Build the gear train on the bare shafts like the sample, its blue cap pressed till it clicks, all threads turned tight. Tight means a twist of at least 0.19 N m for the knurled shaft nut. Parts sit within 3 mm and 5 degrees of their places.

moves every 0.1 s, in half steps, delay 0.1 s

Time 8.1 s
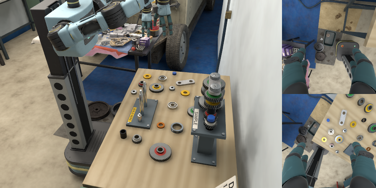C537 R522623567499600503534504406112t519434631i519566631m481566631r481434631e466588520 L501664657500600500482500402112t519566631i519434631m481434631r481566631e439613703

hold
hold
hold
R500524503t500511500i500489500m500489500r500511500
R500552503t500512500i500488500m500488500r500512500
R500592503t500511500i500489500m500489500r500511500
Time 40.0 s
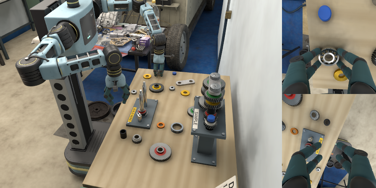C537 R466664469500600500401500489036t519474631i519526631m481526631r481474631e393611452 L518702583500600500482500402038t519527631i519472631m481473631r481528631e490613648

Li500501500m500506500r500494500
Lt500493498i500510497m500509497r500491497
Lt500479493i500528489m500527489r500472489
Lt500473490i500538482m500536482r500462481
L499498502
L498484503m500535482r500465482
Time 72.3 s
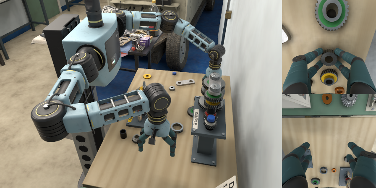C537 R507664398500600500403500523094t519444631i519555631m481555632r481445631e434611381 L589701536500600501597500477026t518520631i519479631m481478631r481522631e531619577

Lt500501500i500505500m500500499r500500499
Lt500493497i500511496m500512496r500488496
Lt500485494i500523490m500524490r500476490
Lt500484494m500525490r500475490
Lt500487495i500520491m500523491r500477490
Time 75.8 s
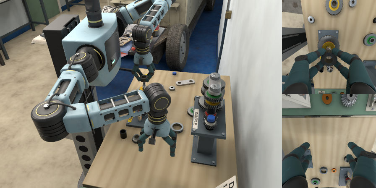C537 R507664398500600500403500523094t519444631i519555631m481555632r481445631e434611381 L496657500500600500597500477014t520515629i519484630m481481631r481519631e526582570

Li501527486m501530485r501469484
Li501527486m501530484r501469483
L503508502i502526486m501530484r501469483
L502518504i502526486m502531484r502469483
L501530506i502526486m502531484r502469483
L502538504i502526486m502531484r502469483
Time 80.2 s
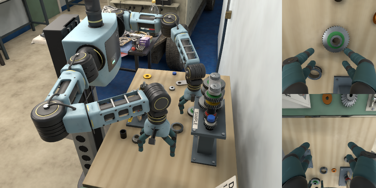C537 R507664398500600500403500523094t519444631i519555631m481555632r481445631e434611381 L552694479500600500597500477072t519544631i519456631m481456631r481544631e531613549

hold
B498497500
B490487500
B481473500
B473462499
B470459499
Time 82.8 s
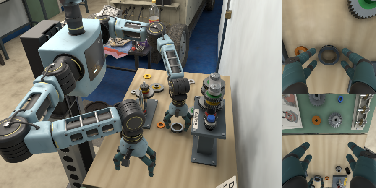C537 R488664380500600500403500523094t519444631i519555631m481555632r481445631e413611363 L532700460500600500597500476062t519539631i519461631m481461631r481540631e511616529

Lt500495500i500505500m500505500r500495500
Lt500495500i500505500m500505500r500495500
Lt500495500i500505500m500505500r500495500
Lt500495500i500505500m500505500r500495500
Lt500498500i500505500m500505500r500495500
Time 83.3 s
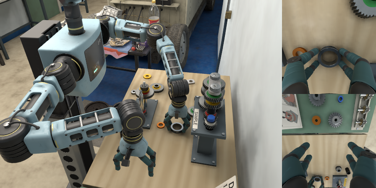C537 R488664380500600500403500523094t519444631i519555631m481555632r481445631e413611363 L532701460500600500597500476048t519532631i519468631m481467631r481533631e511617528

Lt500501500i500505500m500501500r500495500
Lt500494499i500508499m500508499r500492499
Lt500483495i500523493m500524493r500476493
Lt500474491i500536485m500537485r500463485
L499496502t500474490i500539482m500539482r500460482
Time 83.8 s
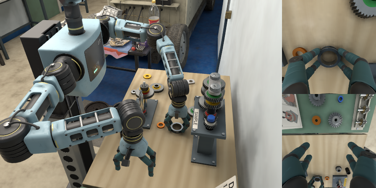C537 R488664380500600500403500523094t519444631i519555631m481555632r481445631e413611363 L532701460500600500597500476040t519528630i519471631m481471631r481529631e511617528

L498480503t499475491
L496458505r500462483
L492422511t499476492
L482394522
L466376537
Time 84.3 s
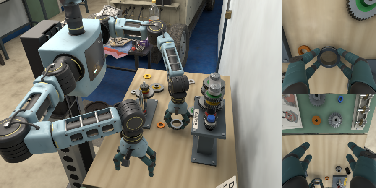C537 R488664380500600500403500523094t519444631i519555631m481555632r481445631e413611363 L532696461500600500597500476039t519527630i519472631m481471631r481528631e512614530

L449374554
L434382571
L422394584
L415406591
L410414598
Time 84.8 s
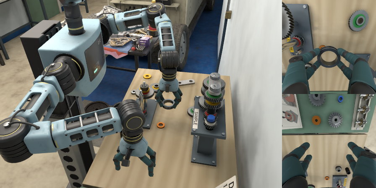C537 R488664380500600500403500523094t519444631i519555631m481555632r481445631e413611363 L521671472501600499597499476039t519527630i519472631m481471631r481528631e513598545

L407418598
L406422600e466452599
L406432600
L411446596
L428474576
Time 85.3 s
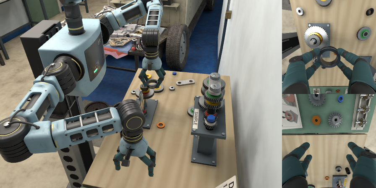C537 R488664380500600500403500523094t519444631i519555631m481555632r481445631e413611363 L503656491501600499597499476039t519527630i519472631m481471631r481528631e507588565

L449502554
L471514531
L486514517
hold
hold
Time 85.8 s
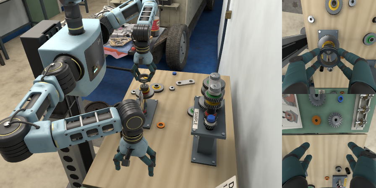C537 R488664380500600500403500523094t519444631i519555631m481555632r481445631e413611363 L496656500500600500597500476039t519527630i519472631m481471631r481528631e503587575

hold
hold
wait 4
L495496504
L493496503
hold
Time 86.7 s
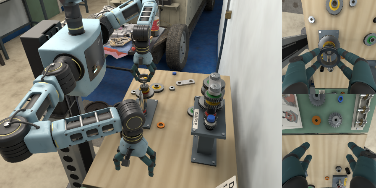C537 R488664380500600500403500523094t519444631i519555631m481555632r481445631e413611363 L495656500500600500597500476039t519527630i519472631m481471631r481528631e503588575

hold
hold
L499506504
L504514505
L504522505
L501526506497498500500
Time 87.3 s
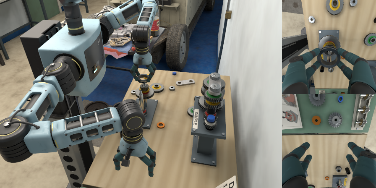C537 R488664380500600500403500523094t519444631i519555631m481555632r481445631e413611363 L495657500500600500597500476039t519527630i519472631m481471631r481528631e503588575

L501528508492498501500
L501528513485500504500
L501522513479500505500
L499516512478500504500t499477493i501539482m501539483r501462483
L499512509483500503500
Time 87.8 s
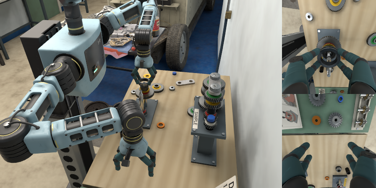C537 R488664380500600500403500523094t519444631i519555631m481555632r481445631e413611363 L496662501498600492597500477039t519527630i519472631m481471631r481528631e502592580

L499512504
L498512503
L497512500
L497508498
L497506498i501539481m501538482r501462482
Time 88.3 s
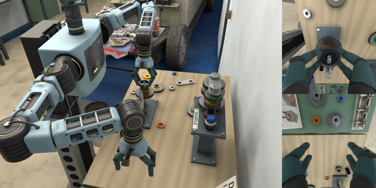C537 R488664380500600500403500523094t519444631i519555631m481555632r481445631e413611363 L496665502497599487597500477039t519527630i519472631m481471631r481528631e501596584

L496502495i501539481m501538482r501462482
L496502495i501539481m501538482r501462482
L496502495507500497500i501538482m501538483r501462482
L496502495515500496500e518480461
L498502496521500495500
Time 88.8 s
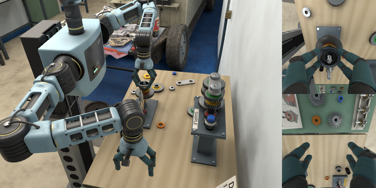C537 R488664380500600500403500523094t519444631i519555631m481555632r481445631e413611363 L495666501497599488597500477039t519527630i519472631m481472631r481528631e502596583

L498500496522500494500i501538482m501538483r501462482
L498500499i501538482m501538483r501462482
L498502503510500497500i501538482m501538483r501462482
L499508504i501538481m501538482r501462482
L499514504i501538481m501538482r501462482
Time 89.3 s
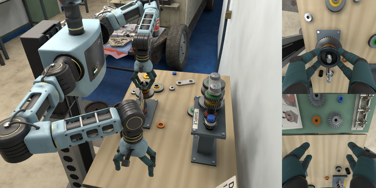C537 R488664379500600500403500523094t519444631i519555631m481555632r481445631e413612363 L495666500500600500597500477039t519527630i519472631m481471631r481528631e505592574

L498518503i501538482m501538483r501462482
L498516503i501538482m501538483r501462482
L498512503i501538482m501538483r501462482
Li501538482m501538483r501462482
Li501538482m501538483r501462482
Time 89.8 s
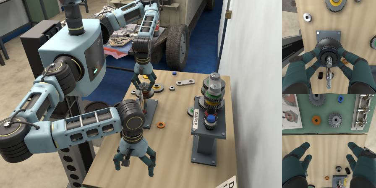C537 R488664380500600500403500523094t519444631i519555631m481555632r481445631e413612363 L495670500500600500597500477039t519527630i519472630m481472631r481528631e506593573

Li501538482m501538483r501462482
Li501538482m502538483r501462482
Li502538482m502538483r502462482
Lt499488497i501521494m501521494r501479494
L499498502t500501500i500501500m500500501r500501500
L499494502t500502500i500498500m500498500r500502500
L499490502t500504500i500496500m500496500r500504500
L499478502t500508500i500491500m500491499r500508500
